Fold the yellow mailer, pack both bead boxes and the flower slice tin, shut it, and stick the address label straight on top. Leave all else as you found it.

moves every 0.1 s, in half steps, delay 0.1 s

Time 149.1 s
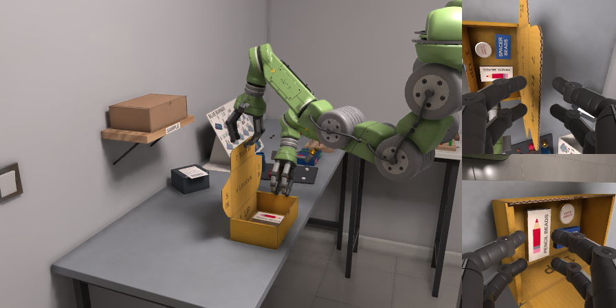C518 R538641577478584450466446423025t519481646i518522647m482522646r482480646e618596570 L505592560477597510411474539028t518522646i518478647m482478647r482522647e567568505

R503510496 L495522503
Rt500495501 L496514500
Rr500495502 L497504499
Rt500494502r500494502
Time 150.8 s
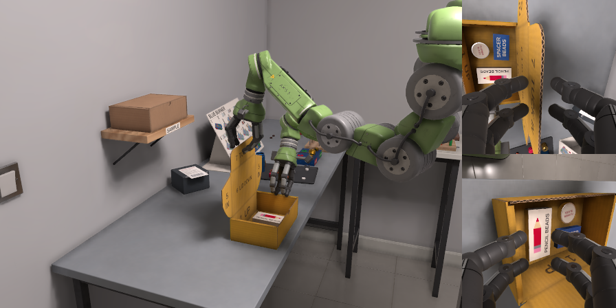C518 R537641577478584451466446423027t518479646i518522647m482522646r482479646e618596570 L506595560476596511412473539021t518519646i518482647m482482647r482518647e568571504

Rr500490502 L522502491501500502500t500496500i500505500m500505500r500494500
Rr500490502 L522504491t500496500i500505500m500505500r500494500
L522504491501500502500t500496501i500505500m500505500r500497500
Rr500489502 L521502492t500496500i500505500m500505500r500500499
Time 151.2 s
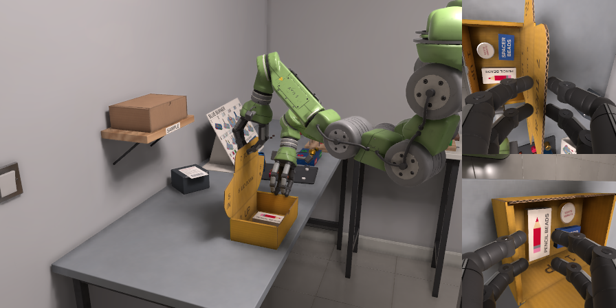C518 R537641577478584451466446423027t518479647i518522647m482522646r482479647e618596570 L510595558474596512412472538011t518514646i518487647m482487647r482513647e572574501

Rt500489502 L522504491499500503500t500495500i500506500m500505500
L522504491t500494500i500506500m500505500
L522502491501500502500t500499500i500503500m500503500r500499500
Rt499489502 L522502491501500502500t500492496i500512494m500512494r500486495
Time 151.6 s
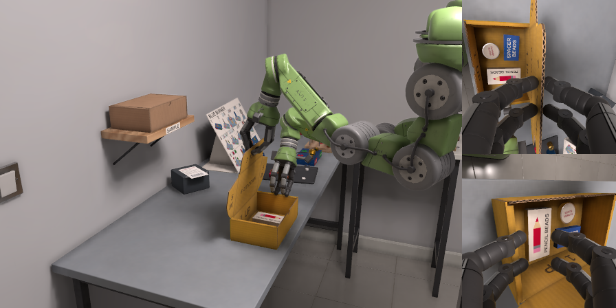C518 R537641577478584451466446423028t519479646i518522647m482522646r482479647e618596570 L515596556472595512413470538001t518510647i518493647m482493647r482513646e576577498

Rr500489502 L522508491504500507500t500483490i500524485m500524485r500474487
L524514490506500517500t500476485i500531478m500531479r500468480
Rt500488502 L528516488510500524500i500529480m500529480r500470481
L530520488512500528500t500478487m500528481
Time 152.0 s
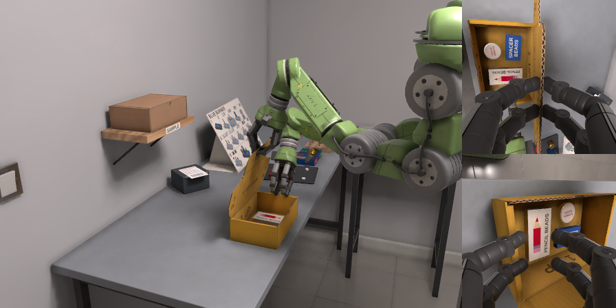C518 R537641577478584451466446423028t518478646i518522647m482522646r482478646e618596570 L520598554464592516416460537000t518508646i518496645m482496645r482509645e584585493

Rr500489502 L528522488512500528500r500471482
Rt500489503 L526526489512500528500i500528481
L517528494512500530500
L506534499514500533500
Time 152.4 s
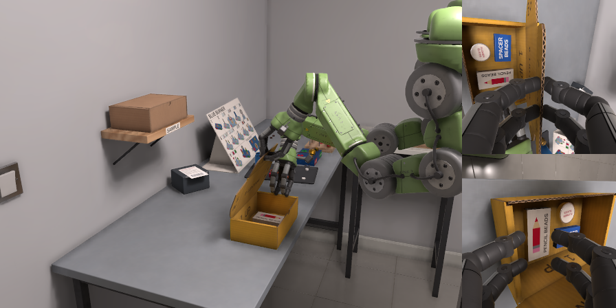C518 R537641576477584451467446423029t518477646i518522647m482522646r482477646e618596570 L525601551445580525427440532000t518509646i518496645m482496644r482509645e594598483

L495540503515498535500
L487546506513498536500
Rt500491502r500491502 L479552508513500536500
Rr500492502 L474554511514500538500
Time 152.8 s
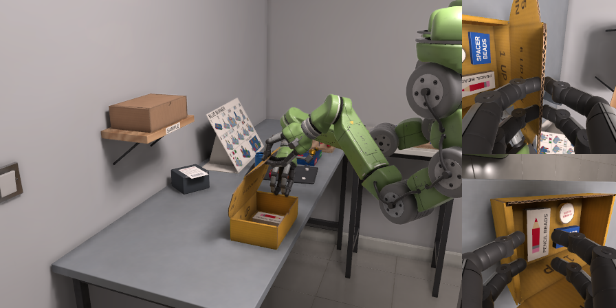C518 R537641576477584451467446423029t518477647i518522647m482522646r482477647e618596570 L525605551426559532445419523000t518509645i518496645m482496645r482508644e602608472

L472554512514500538500i500530480m500530480
Rt500491502 L472552512512500534500
L470554512513500531500t500479489i500531478m500531478r500471483
L469554513512500530500
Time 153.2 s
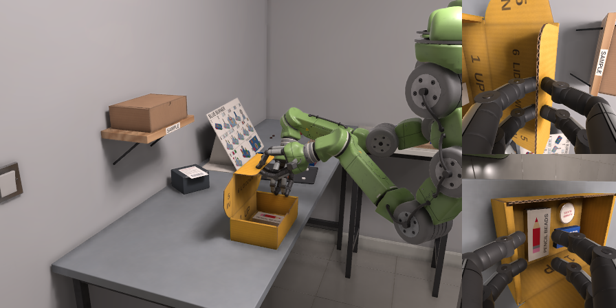C518 R538641576477584451467446423028t518478647i518522647m482522646r482477647e618596570 L519613554413533538470406513000t518508645i518494646m482494646r482508644e606614464

Rt501491502r500492503 L477548512506500521500
Rt501492502 L487534506502500508500
hold
Rr500492502 Lt500481490i500533476r500471484
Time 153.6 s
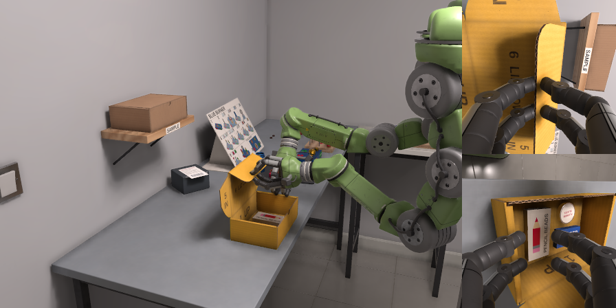C518 R537641576477584451467446423028t518478647i518522647m482522646r482478647e618596570 L516617555410517540484401506000t518508645i518494646m482493646r482509644e607616463

L496518502496498496500
hold
Rt500492502 Lm500534476
Rt500493502 L500512500496498491500t500490496i500518490m500519490r500484494
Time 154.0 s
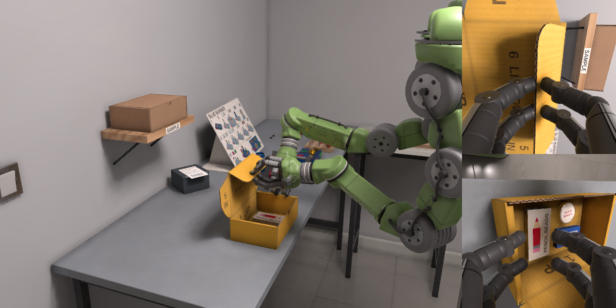C518 R538641577477584451467446423028t518478647i518522647m482522646r482478647e618596570 L516617555410516540485401506000t518508645i518494646m482494646r482509644e607616463

L504502498493498486500t500499500i500501500m500501500r500499500
L507492496491500482500t500501500i500499500m500499500r500501500
L509484496491500482500t500501499i500499499m500499499r500502500
Rr500491502 L509478496492500484500t500502499i500499499m500499499r500503500
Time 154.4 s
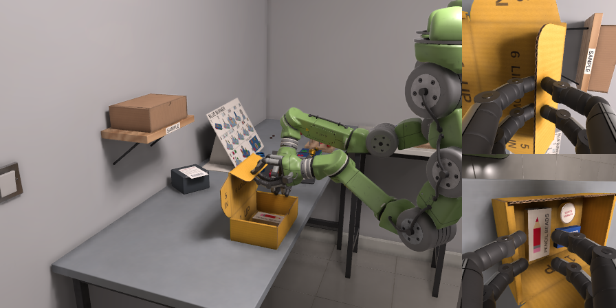C518 R538641577478584451467446423027t518479647i518522647m482522646r482479647e618596570 L517615555411525539477403510001t518509645i518492647m482492647r482509644e607614463

L507476496493500486500t500503500i500498499m500498499r500504500
Rr500490502 L504474500493500486500t500510501i500488500m500488500r500512502
L499470503492500484500t500514501i500487500m500487500r500514502
L495468503494500483500t500514501r500511502
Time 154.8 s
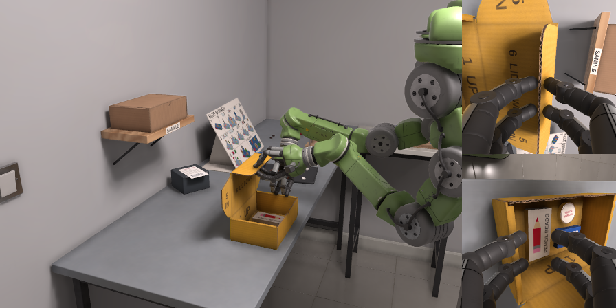C518 R538641577478584451466446423027t518479647i518522647m482522646r482479647e618596570 L519610554415536538467407515014t518516645i518486646m482486646r482517645e605612467

L495466503494500483500t500506501r500505501
L500466500492500484500t500499501r500500501
Rt500492501 L507464496493500486500t500496500r500498500
Rr500489501 L512464488495500485500
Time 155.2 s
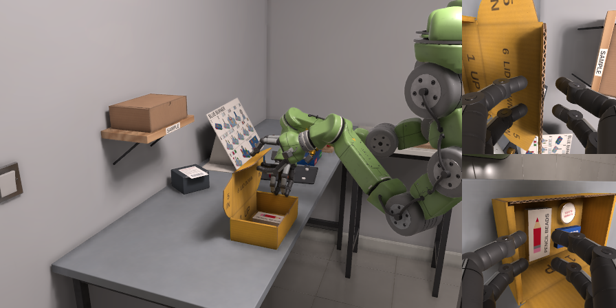C518 R538641577478584451466446423027t518479646i518522647m482522646r482479647e618596570 L519603554420548536456412520030t518524647i518479646m482478646r482524647e601608473

L509466473496500479500
R504500498r500489502 L489478452499502467500r500499500
R504476498 L458492429502506454500
R505464511506492508500t500496501i500498499m500499500r500495501 L442500410502510445500
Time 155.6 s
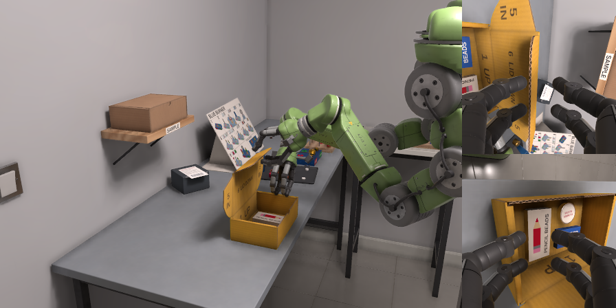C518 R538640577478584451466446423032t518474647i518522647m482522646r482474647e618595570 L518598546432564536440423522028t518522646i518478646m482478646r482522646e597603475

R511464530520482522500t500508498i500492497m500492498r500511497 L442500401506512444500
R516472546530472530500t500516495i500483494m500483494r500524493 L443502403508514445500
R519478551533466531500t500522492i500475489m500474489r500531488 L438506415510516444500
R517482552530466530500t500498501i500506502m500506502r500498501 L428510435510516444500
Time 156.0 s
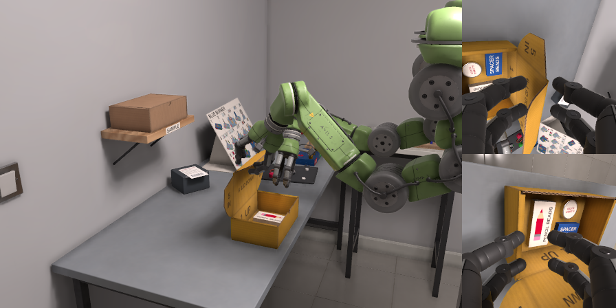C518 R540633584471587460487455411012t518483644i518511643m482511643r482485644e622596569 L506599527466583544416452526028t518522646i518478646m482478646r482522646e581590474

R512484552527464527500i500515505m500515505 L421516459511516445500
R507484550525464523500 L425524479511516450500
R501480547521464521500r500493502 L436532496511514454500
R501480542518466518500 L445536507511514459500
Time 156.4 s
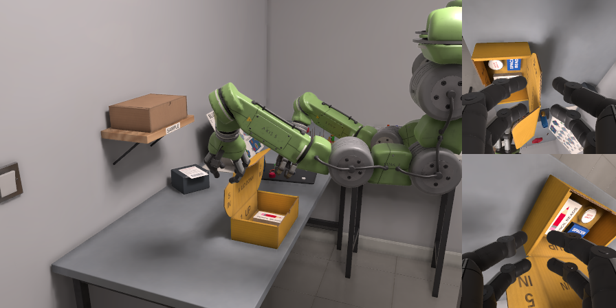C518 R541630596463588469519474405026t518478646i518520646m482520646r482480646e623598572 L490603519506585552408485535028t518522646i518478646m482478646r482522646e555573473

R498472546514462520500 L466526508508510471500
R494464550514456520500 L489512505505504487500
R485456550512452521500
R476452546508450521500
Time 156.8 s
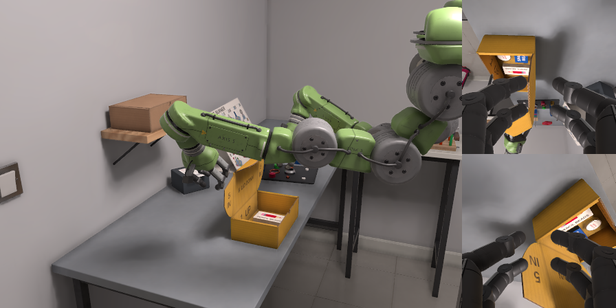C518 R539623606461586467550490414028t518478646i518521646m482522646r482478646e618594580 L483607520525579555409500541028t518522646i518478646m482478646r482522646e544567473

R468450538504448518500
R458450528503446514500
R448454512499446512500
R444458494495448507500
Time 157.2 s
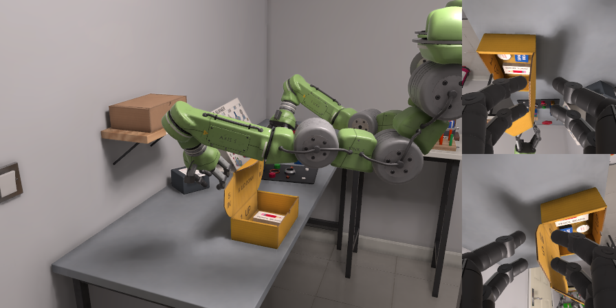C518 R531613613466582454580499440028t518478646i518521646m482522646r482478646e605581593 L484607520524580555408500540028t518522646i518478646m482478646r482522646e545567473

R458466487496462504500
R485480492499484503500
hold
hold
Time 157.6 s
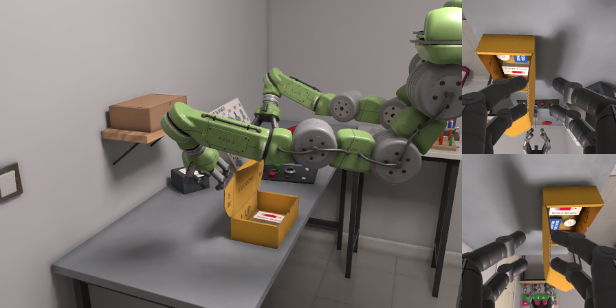C518 R524608612476580445592500460028t518478646i518521646m482522646r482478646e597573596 L484608520525580555409500540028t518522646i518478646m482478646r482522646e545568473

R504498500500500500500
hold
hold
hold
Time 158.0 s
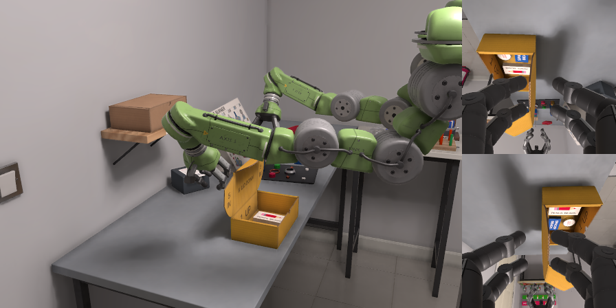C518 R524608612476580445592500460028t518478646i518521646m482522646r482478646e597573597 L484607520524580555408500540028t518522646i518478646m482478646r482522646e545567473

L504500500
hold
R505498497 L504498498
hold
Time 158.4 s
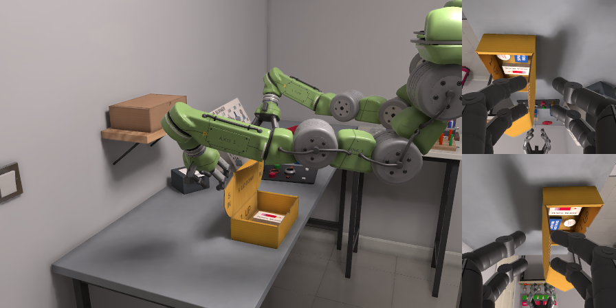C518 R524608612476580445592500460028t518478646i518521646m482522646r482478646e597573597 L484608520524580555409500540028t518522646i518478646m482478646r482522646e545568473

R504504494 L505504502
R506522481 L518520513
R509540469 L530536525
R506546463 L534544528
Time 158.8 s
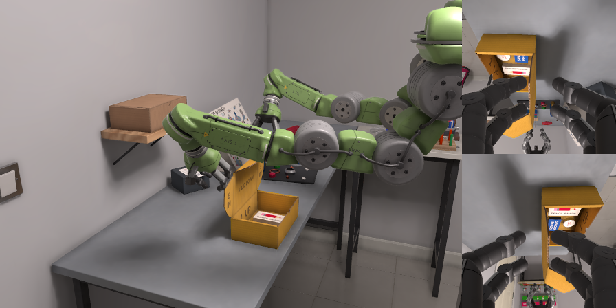C518 R525611609476580445592500460028t518478646i518521646m482522646r482478646e599577594 L486611522524580555408500540028t518522646i518478646m482478646r482522646e548572474

R502544463 L532546529
R497542466 L524546531
R491544469 L518546531
R487542469 L515544530
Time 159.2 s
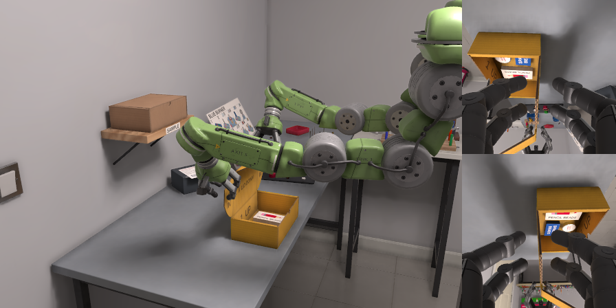C518 R524621602476580445592500460028t518478646i518522646m482522646r482478646e600585589 L492621529524580555409500540028t518522646i518478646m482478646r482522646e552579477

R488538472 L513538527
R496522482 L510522515
hold
hold
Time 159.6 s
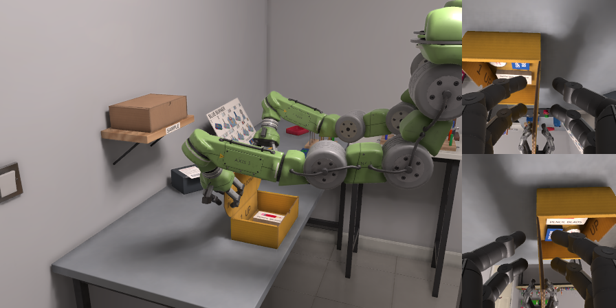C518 R522628597476580445592500460028t518478646i518522646m482522646r482478646e600589587 L494628534525580555409500540028t518522646i518478646m482478646r482522646e553582478

L504498498
hold
hold
R504498498500506500500t500504500i500496500m500496500r500504500 L504498498500494500500t500496500i500505500m500505500r500496500
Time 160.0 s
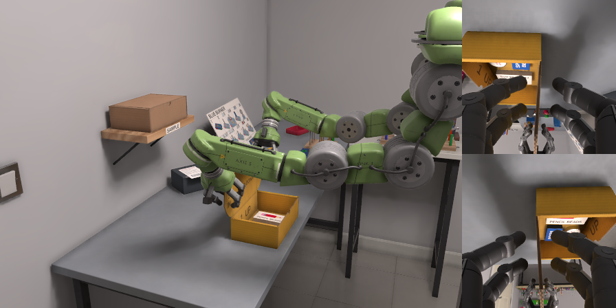C518 R522628597476580445592500460028t518478646i518522646m482522646r482478646e600589587 L494628534524580555409500540028t518522646i518478646m482478646r482522646e553582478

R507498496500514500500 L507498496500486500500
R509498496500520500500t500504500i500496500m500496500r500504500 L510498497500482500500t500496500r500496500
R510498493501520502500t500504500i500496500m500496500r500504500 L512496496500480500500t500496500i500505500m500505500r500496500
R510498493501520502500t500504500i500496500m500496500r500504500 L510498497500480500500t500496500i500505500m500505500r500496500
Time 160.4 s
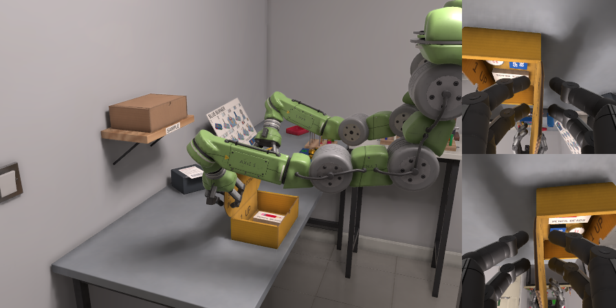C518 R523628597470580448587500450020t518482646i518518646m482518646r482482646e604592584 L495628534519580557405500531019t518518646i518483646m482483646r482518646e558585477

R509498496500520500500t500504500i500496500m500496500r500504500 L510500497500480500500t500496500i500505500m500505500r500496500
R507498496500520500500t500504500i500496500m500496500r500505500 L508500498500480500500t500496500i500505500m500505500r500496500
R506500495500520500500t500499500i500496500m500496500r500504500 L508498498500480500500t500496500i500505500m500505500r500496500
R507500492500522500500i500496500m500496500r500505500 L510498497500478500500t500501500i500505500m500501500r500496500
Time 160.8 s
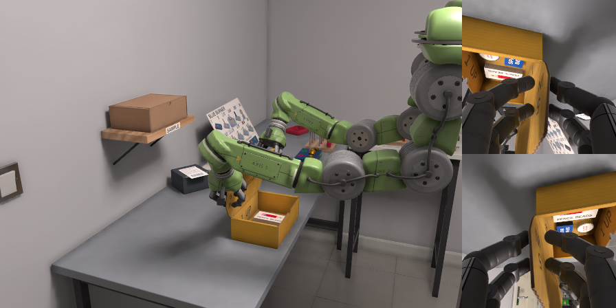C518 R524628596462580453578500438011t518486647i518513646m482513646r482487646e609596581 L496628533510580559401500516009t518514646i518489647m482487647r482514646e565589475

R509498491500528500500i500496500m500495500r500505500 L513500498500472500500i500505500r500495500
R512498488498536501500i500496500m500501500r500505500 L518500500500464500500i500505500m500500499r500495500
R513498485498544501500i500496500m500501500r500505500 L521498501500456500500r500495500
R512498483500550500500i500496500r500504500 L521498503500450500500r500495500
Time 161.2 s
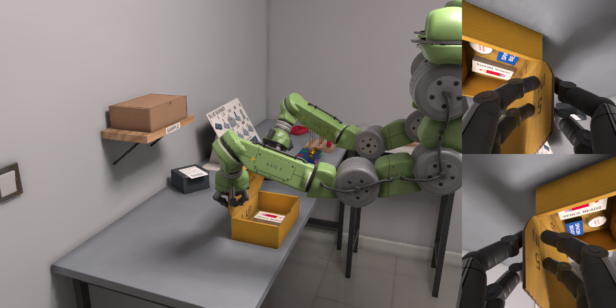C518 R525628595452580463561500421011t518482647i518509646m482512647r482492647e617601574 L498628533495580560400500492007t518517647i518494647m482488647r482509647e575594473

R511500481500552500500i500499499m500497499r500501499 L521500505500448500500t500493498i500507497m500509497r500493497
R508500480500552500500t500513495i500487493m500483493r500513493 L519500506500448500500t500483493i500520489m500522490r500482490
R505500479500552500500t500523490i500476485m500471485r500525484 L518500509502448499500t500474488i500529480m500532482r500472481
R503500479498552501500t500527487i500471481m500466480r500531479 L517498512503448501500t500475487i500526481m500533480r500471479
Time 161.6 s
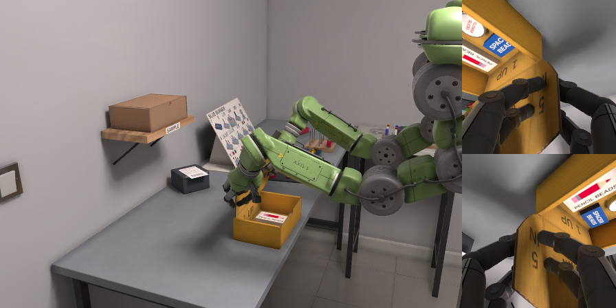C518 R527628592442580484527500404001t518484646i518501643m482511646r482495645e627606565 L501628534473580553411500455000t518515646i518501644m482490646r482504645e588597472

R501498479498552501500t500522489i500477485m500467480r500531479 L516498514501448502500r500470479
R500498478500552500500 L517498516501448502500m500530482
R499500476501552502500i500477484m500469481 L517498516503448501500t500477488
R497500477500548504500i500476484m500470481r500530480 L515500517504452503500r500470480
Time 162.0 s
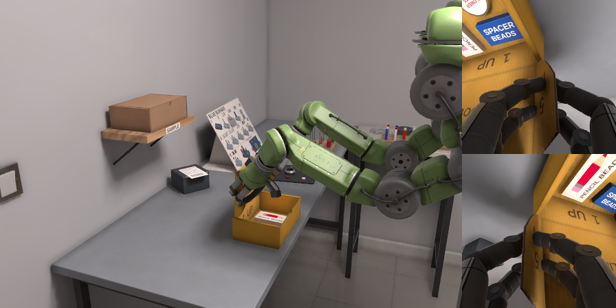C518 R527628589440580507488501401000t519487645i518500642m482508645r482495645e632608559 L504628536454580539434499425000t518514646i518501644m482492645r482505645e596598471

R497500477499544507500r500531480 L513500518504454504500
R497504477499542507500 L515502517505458506500
R498504479503540510500 L515504517506460508500
R505508478505532515500 L518506513509470513500m500526483
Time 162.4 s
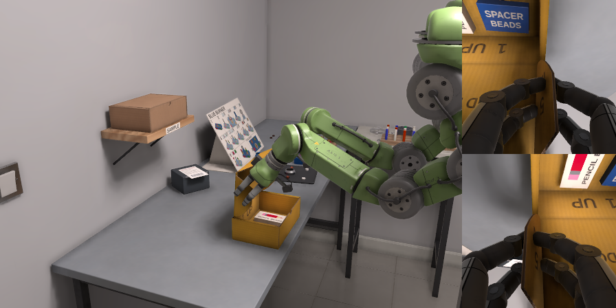C518 R527628586443577528456499410000t519487645i518500642m482507645r482494646e634608556 L506628538441577523464500407000t519514646i518501644m482493645r482506646e598599472

R512512479508520525500m500472482r500532479 L522510505512482523500
R519516479512508532500 L529516499516490532500
R522522482514502538500 L530522497518498536500
R523526484517498539500 L529524495517502539500
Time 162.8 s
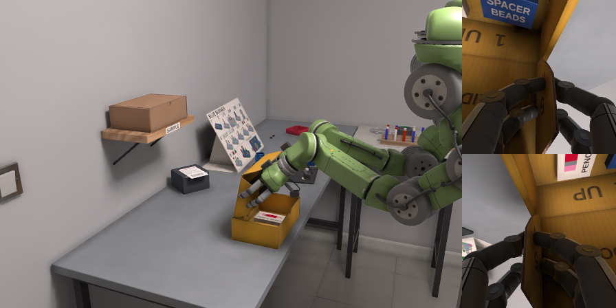C518 R530631583434562542444496417000t519487645i518500642m482506645r482494646e648612554 L509630537425562521477504403000t519514646i518501644m482494645r482507646e606604464

R520528486518498540500 L524528495516502541500
R518532487518498540500 L522530496516502541500
R516534488518498540500 L521532496518502540500
R510526488514498529500 L516526501513502531500m500526484r500468478
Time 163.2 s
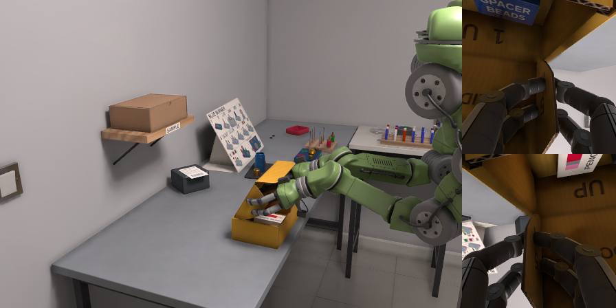C518 R534635582419534548446490416000t519487645i518500642m482506645r482494646e663615555 L514635535410535527475509404000t519514646i518501644m482494645r482507646e613610454

hold
R499506494501498502500t500520490i500476483m500474483
R497504495500498500500 Lm500524485
hold
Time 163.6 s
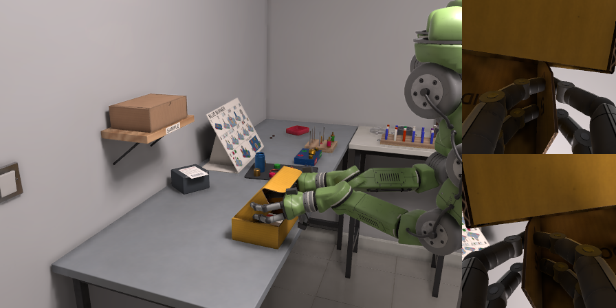C518 R536637581416525549447489416000t519487645i518500642m482506645r482493646e664615556 L515637535408525529473511404000t519514646i518501644m482495644r482507646e613611452

Lt500479490i500525483m500523487r500469480
L502502504496504502500t500489496i500513493m500511494r500484492
L501500502495510503500t500501500i500501500m500501500r500499500
L500500500492512502500i500499500m500499500r500501500
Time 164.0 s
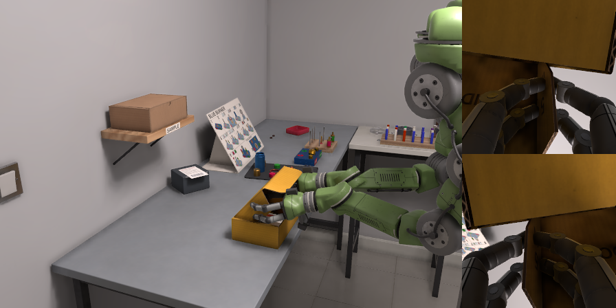C518 R535637581416524549447489416000t519487645i518500642m482506645r482493646e664616556 L515637535408525531471510405000t519515646i518500644m482495645r482509646e614611452

L500500500490512503500t500501500i500499500m500498500
L499502498490510503500t500501499i500498499m500497500r500499499
Ri500475483m500474484r500533478 L498500496492510502500t500502499i500497499m500496500r500500498
L498500496492512502500t500509500i500484501m500487501r500510499
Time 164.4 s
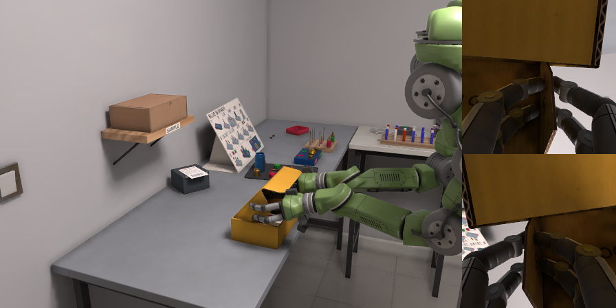C518 R535637580416524549448489416000t519487645i518500642m482507645r482494646e664616556 L515637535410525537463504407003t519518646i518498644m482492645r482513647e616610450

Rt499519490r500534477 L500502496492512502500t500515501i500475503m500481502r500517499
L514500488494508501500t500515501i500475503m500480502r500522499
L539500480496502496500t500508500i500483501r500512500
L556500474496498493500t500501500i500491500r500504500
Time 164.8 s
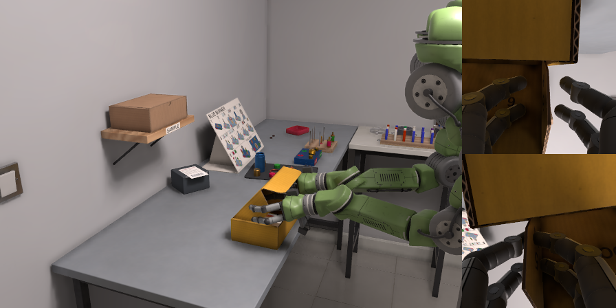C518 R535637580416524548448489415000t518487645i518500642m482507645r482494646e664616556 L519637532413528541458500409044t519533647i518473647m482472647r482532646e620607446

L562498472497498495500t500498500i500496500
L560498472497500495500
L558498473496500493500m500499500e505492446
L552490483481506494500e498498456
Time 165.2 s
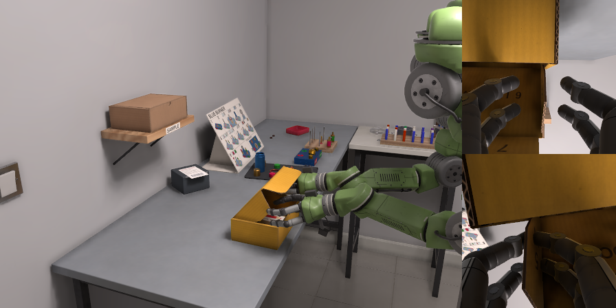C518 R535637580416524548448489415000t518487645i518500642m482507645r482494646e664616556 L532637526414533539458500409045t519531647i518470646m482470647r482531646e622604435

Re500498500 L544478498458518496500e492502475
L538466510443526497500e484502495
L537464515437530495500e478510513
Re500504500 L532462520436534496500e475520530
